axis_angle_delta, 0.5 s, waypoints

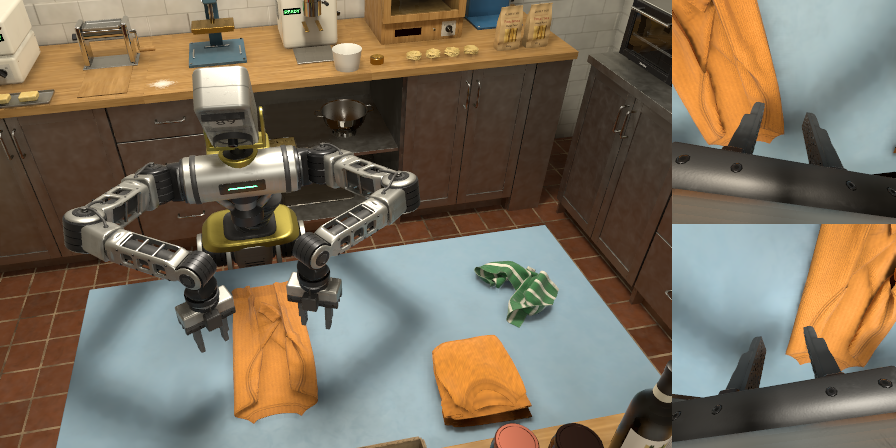R 486 -102 962, -1 0 -100, -40 92 0, 45. L 476 128 963, -1 0 -100, 40 91 0, 45. Base. Camera 1356 33 1932, -78 13 -62, 18 98 -2

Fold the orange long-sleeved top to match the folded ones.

right position: 2.6 0.3 -1.0; rotation: 0.01 0.15 -0.99 32.8; gripper: 4.2
left position: 3.2 -0.3 -1.0; rotation: 0.00 0.15 0.99 33.0; gripper: 4.2
base: 0.0 0.0 0.0
